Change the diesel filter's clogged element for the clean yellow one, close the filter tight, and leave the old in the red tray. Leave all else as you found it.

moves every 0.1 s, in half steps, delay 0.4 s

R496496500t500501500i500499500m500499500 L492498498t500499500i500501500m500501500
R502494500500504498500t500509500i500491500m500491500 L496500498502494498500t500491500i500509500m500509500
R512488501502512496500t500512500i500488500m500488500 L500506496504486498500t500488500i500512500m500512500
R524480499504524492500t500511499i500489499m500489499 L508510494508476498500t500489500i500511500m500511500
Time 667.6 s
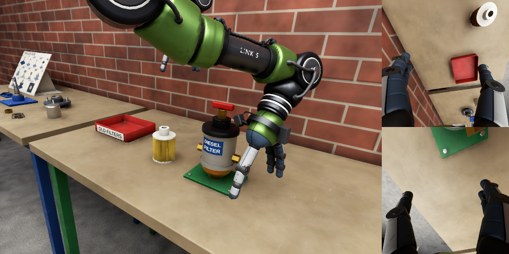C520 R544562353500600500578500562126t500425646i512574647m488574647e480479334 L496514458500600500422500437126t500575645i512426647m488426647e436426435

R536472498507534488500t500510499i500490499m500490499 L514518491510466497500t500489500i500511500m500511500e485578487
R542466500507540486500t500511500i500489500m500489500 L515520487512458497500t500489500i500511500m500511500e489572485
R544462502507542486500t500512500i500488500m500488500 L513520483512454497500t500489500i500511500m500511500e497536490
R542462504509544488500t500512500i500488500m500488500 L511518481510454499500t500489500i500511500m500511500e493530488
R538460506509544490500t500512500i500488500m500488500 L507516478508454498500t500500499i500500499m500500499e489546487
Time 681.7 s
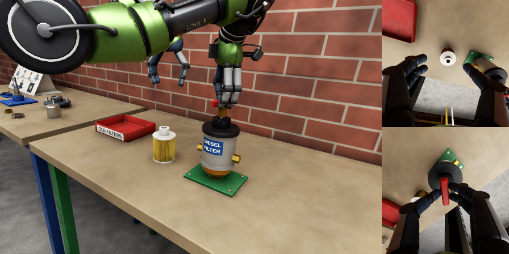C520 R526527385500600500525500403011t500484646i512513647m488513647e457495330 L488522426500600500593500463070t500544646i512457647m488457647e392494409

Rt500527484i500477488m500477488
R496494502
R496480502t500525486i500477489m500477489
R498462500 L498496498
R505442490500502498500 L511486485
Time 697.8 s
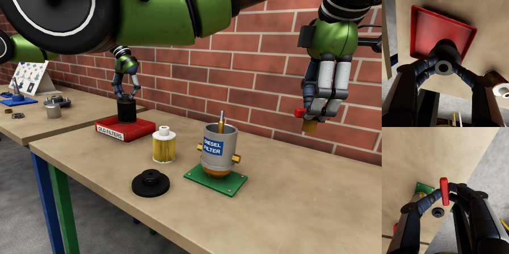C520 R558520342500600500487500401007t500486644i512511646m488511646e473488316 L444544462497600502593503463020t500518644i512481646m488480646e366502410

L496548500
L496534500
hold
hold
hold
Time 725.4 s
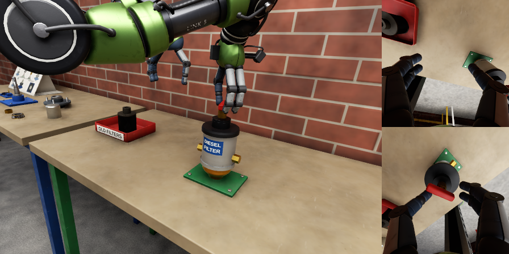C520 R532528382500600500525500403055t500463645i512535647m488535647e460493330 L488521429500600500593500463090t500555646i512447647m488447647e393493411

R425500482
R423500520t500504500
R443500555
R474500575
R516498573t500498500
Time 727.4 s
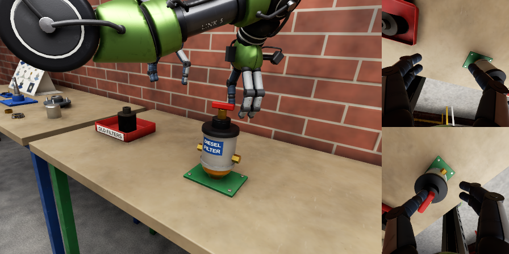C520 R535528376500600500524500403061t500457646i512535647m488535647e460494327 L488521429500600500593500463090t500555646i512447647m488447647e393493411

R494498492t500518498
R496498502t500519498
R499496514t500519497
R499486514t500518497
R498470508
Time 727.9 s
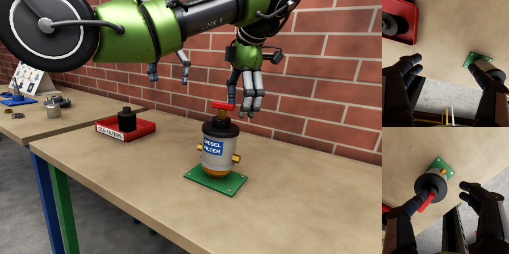C520 R535528376500600500524500403059t500458646i512535647m488535647e460494327 L488521429500600500593500463090t500555646i512447647m488447647e393493411

R498446500
R501424490500502500500t500507498
R518428465500514500500t500496501
R535444438500528500500t500489502
R552466413500538500500t500488502
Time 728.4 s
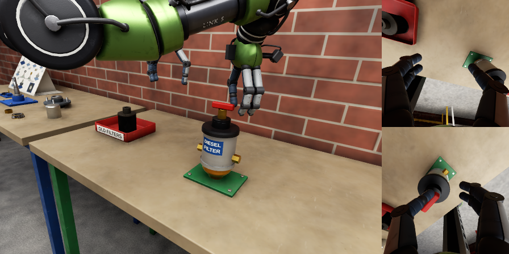C520 R535526378500600500524500403045t500472644i512535647m488535647e462493328 L488521429500600500593500463090t500555646i512447647m488447647e393493410

R559482401500542500500
R561490395500544500500
R561494395498544500500
R557494405498540500500
R548494416498536500500
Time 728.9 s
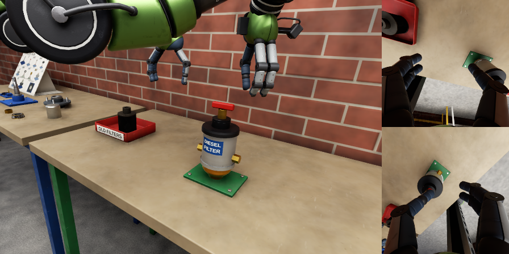C520 R542514367500600500508500400051t500466645i512535647m488535647e467491325 L488521429500600500593500463090t500555646i512447647m488447647e393493411

R531494444500524498500
R514496471
R503498490500504498500
hold
hold
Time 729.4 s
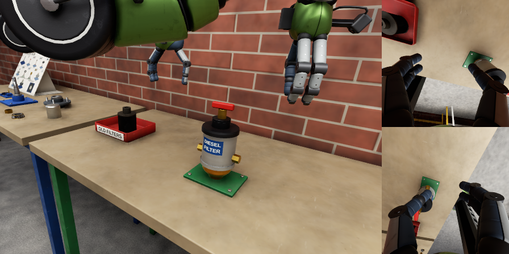C520 R554513347500600500479500402053t500464645i512535647m488535647e471489318 L488521429500600500593500463090t500555646i512447647m488447647e393493411

hold
hold
hold
hold
R496496502
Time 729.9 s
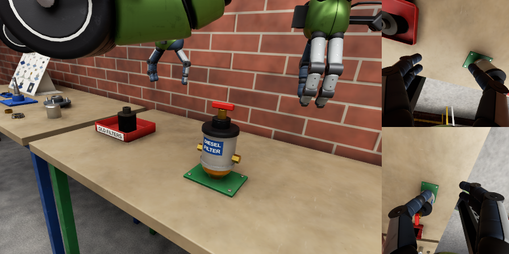C520 R556513345500600500476500403053t500464645i512535647m488535647e471489317 L488521429500600500593500463090t500555646i512447647m488447647e393493411

hold
hold
hold
hold
hold
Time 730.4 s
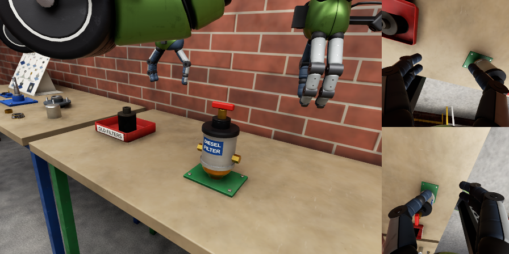C520 R556513345500600500476500403053t500464645i512535647m488535647e471489317 L488521429500600500593500463090t500555646i512447647m488447647e393493411

done
